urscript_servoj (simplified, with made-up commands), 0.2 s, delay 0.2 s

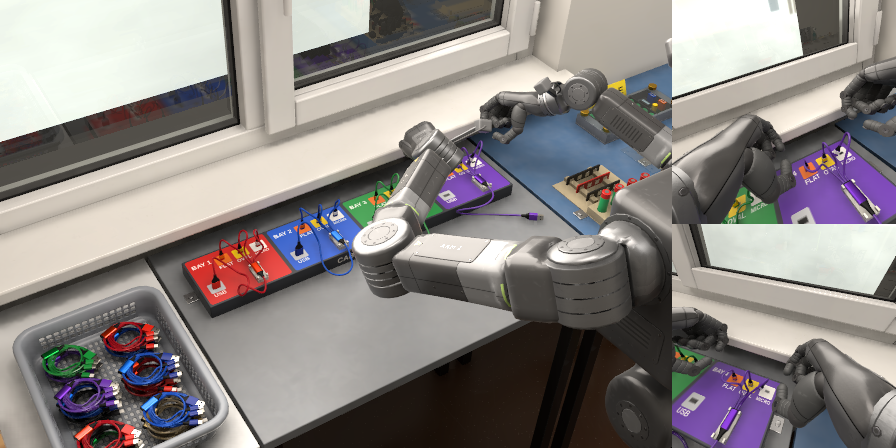R joints 44 24 -26 81 48 -57 27, 643 -142 91, 9 52 -85, 99 2 12, 6, tips 18 32 107, 18 62 108, 6 43 74, -10 40 66, -22 39 59. L joints 68 22 -76 78 29 -38 73, 649 -10 84, 21 -44 -87, -96 7 -27, 5, tips 18 -33 107, 18 -62 108, 6 -43 74, -10 -40 67, -22 -39 59. Torso joints 243. Base. Camera -462 888 1160, 64 -38 -67, -51 -86 0
right: servoj([0.7744, 0.4156, -0.4503, 1.4086, 0.8294, -0.9895, 0.4646])
right: rq_move(240)
right: set_thumb([0.018, 0.032, 0.107])
right: set_index([0.018, 0.062, 0.108])
right: set_middle([0.006, 0.043, 0.074])
right: set_ring([-0.010, 0.040, 0.066])
right: set_little([-0.022, 0.039, 0.059])
left: servoj([1.1822, 0.3839, -1.3261, 1.3588, 0.5066, -0.6695, 1.2681])
left: rq_move(242)
left: set_thumb([0.018, -0.033, 0.107])
left: set_index([0.018, -0.062, 0.108])
left: set_middle([0.006, -0.043, 0.074])
left: set_ring([-0.010, -0.040, 0.067])
left: set_little([-0.022, -0.039, 0.059])
set_torso([0.243])
set_base([0.000, 0.000, 0.0000])

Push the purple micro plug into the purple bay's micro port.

right: servoj([0.7202, 0.3922, -0.3999, 1.4387, 0.7467, -0.9765, 0.6469])
right: set_thumb([0.018, 0.031, 0.107])
right: set_middle([0.006, 0.043, 0.075])
right: set_little([-0.021, 0.039, 0.060])
left: servoj([1.1823, 0.3834, -1.3263, 1.3579, 0.5066, -0.6693, 1.2679])
left: rq_move(243)
left: set_thumb([0.018, -0.032, 0.107])
left: set_index([0.018, -0.062, 0.107])
left: set_little([-0.021, -0.039, 0.060])
set_base([0.000, 0.000, 0.0003])
